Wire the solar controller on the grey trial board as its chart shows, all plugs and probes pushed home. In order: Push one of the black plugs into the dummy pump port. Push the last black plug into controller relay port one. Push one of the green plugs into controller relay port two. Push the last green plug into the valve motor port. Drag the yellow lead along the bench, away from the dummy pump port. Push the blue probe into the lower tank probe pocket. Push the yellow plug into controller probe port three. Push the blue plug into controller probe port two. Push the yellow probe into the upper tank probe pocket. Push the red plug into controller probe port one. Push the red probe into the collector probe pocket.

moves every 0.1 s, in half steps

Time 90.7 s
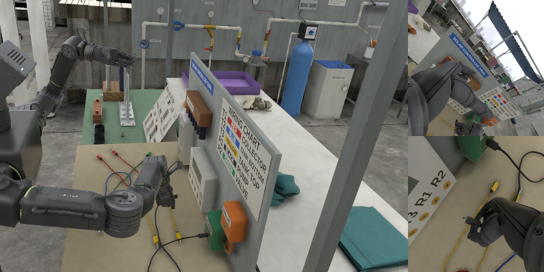C527 R491699506511567574525570433003t515528590i515549591m505538553r492536547l482535543e464643417 L434587557568500427428484433081t513510603i518411604m503411605r489410602l476412586e351648589

R546500535501544516500
R548510525500528510500
R544514516
R535514509
R524512504
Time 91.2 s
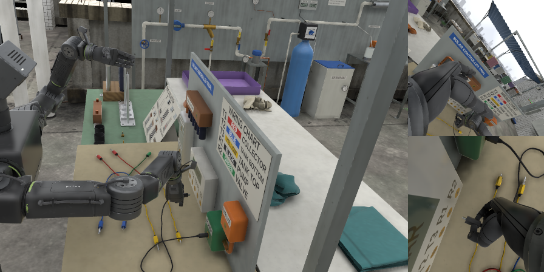C527 R501701511520568570506571430003t515528590i515549591m505538553r492536547l482535543e462643429 L434587557568500427428484433081t513510603i518411604m503411605r489410602l476412586e351648589

R512508500t501512494i503488493r500500499
Rt500507497i502492496m500501499
hold
hold
hold
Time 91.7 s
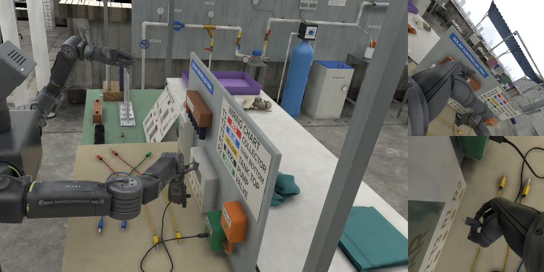C527 R502702511520568570506571430004t514527590i517549591m505538552r492536547l482535543e462644430 L434587557568500427428484433081t513510603i518411604m503411605r489410602l476412586e351648589

hold
hold
R508496499501506506500
R516496501500510510500
R520498504500510510500
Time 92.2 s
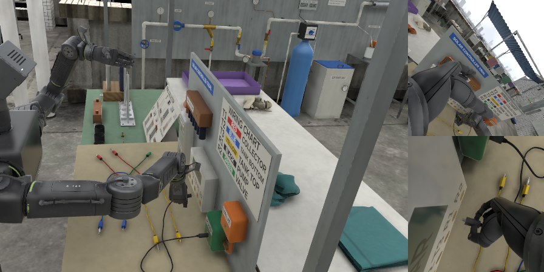C527 R504702511520569570503571430004t514527591i517548591m505538552r492536547l482535543e462644431 L434587557568500427428484433081t513510603i518411604m503411605r489410602l476412586e351648589

R518498503
R516498503500502502500
R512498500
R508498499
hold
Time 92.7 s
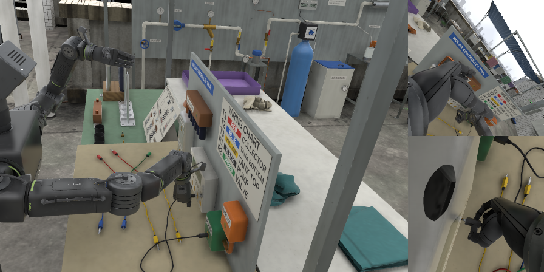C527 R507702512520569569499571429004t514527590i517548591m505538552r492536547l482535543e460644435 L434587557568500427428484433081t513510603i518411604m503411605r489410602l476412586e351648589

hold
Rt502509496
Rt503511495i501490494
Rt503513494i501489493
R500498498t504518490i501484489m500499501
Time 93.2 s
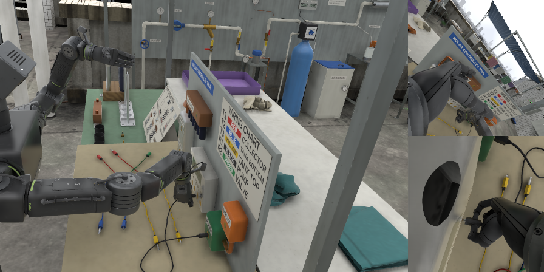C527 R507702512520569569499571429003t514528590i520548591m505538552r492536547l482535543e460644435 L434587557568500427428484433081t513510603i518411604m503411605r489410602l476412586e351648589

R504498501t503522486i499481487
R506498501t504518490i503484490
R508498501t503513494i502488494m500501499r500501499l500500499
R508496501r500501500
R510496500t504515492i503486491m500500499
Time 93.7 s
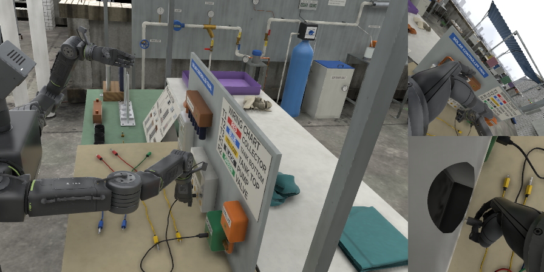C527 R508702513520569569499571429002t513529590i517549592m505538552r492537546l482535542e460645437 L434587557568500427428484433081t513510603i518411604m503411605r489410602l476412586e351648589

R512496502t504517491i502483489l500500501
R512498502t505519489i503481487
R512498502t506520487i505480485m500500501
R514498503t506521486i505479484
R516498503t506521487
